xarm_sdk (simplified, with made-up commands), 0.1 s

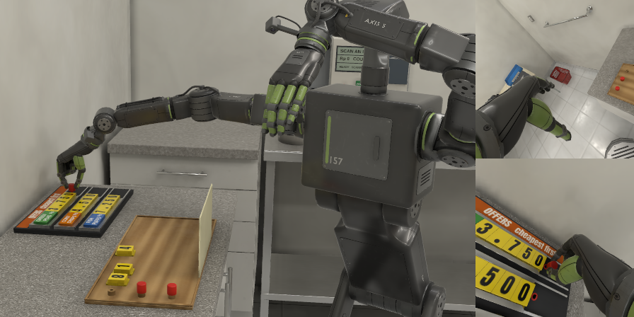R 188 -855 49, 1 1 -100, 48 -88 0, 6, tips 15 32 124, 16 60 125, 7 45 62, -10 42 56, -22 41 51. L 426 -8 402, 0 0 -100, -100 0 0, 96, tips 15 12 123, 21 -106 124, 4 -106 125, -13 -107 122, -28 -104 102. Base. Camera 1494 594 671, -80 -53 -27, -56 83 3
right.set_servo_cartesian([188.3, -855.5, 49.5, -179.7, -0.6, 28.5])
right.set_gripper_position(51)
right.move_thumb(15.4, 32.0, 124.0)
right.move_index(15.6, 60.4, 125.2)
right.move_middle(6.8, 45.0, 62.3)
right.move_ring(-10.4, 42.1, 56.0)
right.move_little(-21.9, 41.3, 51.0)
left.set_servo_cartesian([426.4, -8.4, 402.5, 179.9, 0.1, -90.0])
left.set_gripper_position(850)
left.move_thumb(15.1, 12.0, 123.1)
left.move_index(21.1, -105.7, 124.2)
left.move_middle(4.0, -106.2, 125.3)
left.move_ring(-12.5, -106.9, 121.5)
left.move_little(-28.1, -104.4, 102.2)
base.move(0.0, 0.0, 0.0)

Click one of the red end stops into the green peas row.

right.set_servo_cartesian([190.3, -854.3, 45.2, -179.7, -1.0, 28.4])
right.set_gripper_position(0)
right.move_thumb(16.2, 43.2, 120.8)
right.move_index(17.3, 49.8, 122.1)
right.move_middle(6.8, 45.1, 62.2)
right.move_ring(-10.7, 42.3, 56.0)
right.move_little(-21.5, 41.3, 50.8)
left.set_servo_cartesian([426.6, -8.6, 402.4, 179.9, 0.1, -90.0])
